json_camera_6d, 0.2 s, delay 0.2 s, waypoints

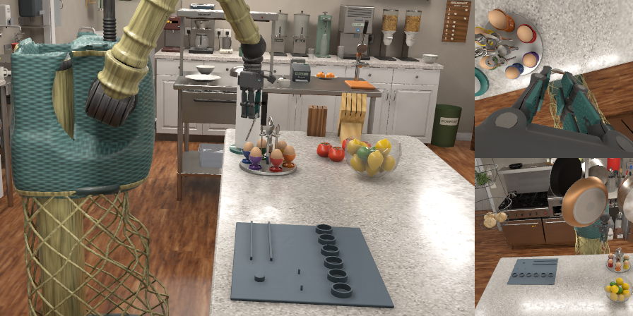R 46 -160 2083, -4 97 26, -52 20 -83, 21. Base. Camera 665, 4 -96 -28
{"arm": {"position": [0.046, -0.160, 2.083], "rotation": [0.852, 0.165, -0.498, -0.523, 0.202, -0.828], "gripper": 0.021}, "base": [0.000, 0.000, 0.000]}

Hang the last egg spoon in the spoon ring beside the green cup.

{"arm": {"position": [0.057, -0.216, 2.171], "rotation": [0.776, -0.047, -0.629, -0.614, 0.178, -0.769], "gripper": 0.012}, "base": [0.000, 0.000, 0.000]}
